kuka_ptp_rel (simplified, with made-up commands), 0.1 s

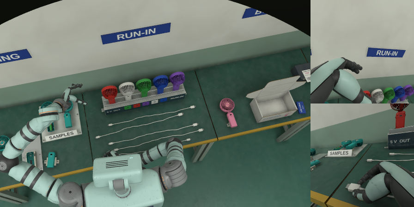R joints 40 23 -99 95 128 53 -31, 293 98 24, -1 82 -57, 100 1 -1, 5, tips 13 26 104, 13 51 106, 5 37 55. L joints 87 73 -43 114 107 -69 115, 459 98 598, 8 -80 -59, -99 -12 2, 81, tips 13 10 103, 18 -89 104, 3 -89 105. Torso joints 372. Base. Camera -215 -59 1894, 39 -11 -91, -23 -97 2

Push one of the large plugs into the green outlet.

R: PTP_REL {A1 -0.41, A2 0.86, A3 0.96, A4 2.13, A5 0.10, A6 4.51, A7 -2.19}
R: GRIP(0.0)
R: SET_middle({middle_x 0.0, middle_y 1.0, middle_z -0.7})
